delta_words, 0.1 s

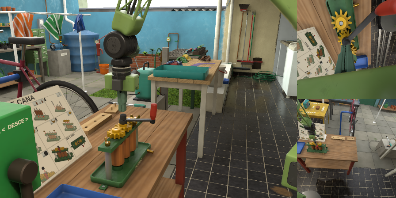R -92 316 877, 0 100 0, 94 0 -34, 0. Base. Camera 524, 0 29 96, 100 0 0

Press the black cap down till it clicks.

R right 0 open 34
